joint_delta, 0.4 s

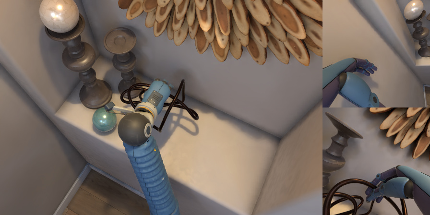R joints 35 30 10 116 -6 -93 39, 730 -597 190, 47 -19 -86, 52 -73 45, 0, tips 15 33 145, 27 42 141, 6 41 141, -10 43 137. L joints 160 18 -126 98 118 -64 64, 633 -18 515, 0 0 -100, -100 0 0, 116, tips 15 27 139, 23 -111 142, 6 -111 142, -11 -111 137. Torso joints 357. Camera 270 -491 1045, 42 -11 -90, -28 -96 -2

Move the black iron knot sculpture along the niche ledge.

R370475508595392660571500t504530494i493488493m499495496r500494497 L499499500499500500500500
